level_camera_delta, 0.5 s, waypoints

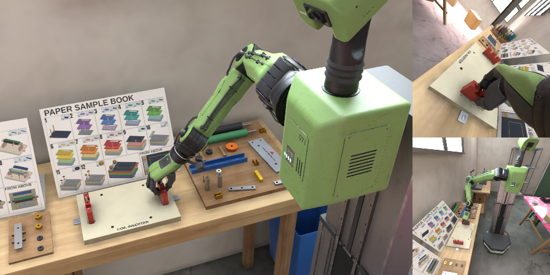R -155 999 1106, -7 98 18, -95 -1 -30, 11, tips 14 34 124, 23 60 124, 6 60 125, -10 43 56. Base. Camera 1052, -1 58 81, 100 1 0

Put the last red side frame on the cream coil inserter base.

R501502499500502501489t503522492i499489497m500488495r500500500 B500500500
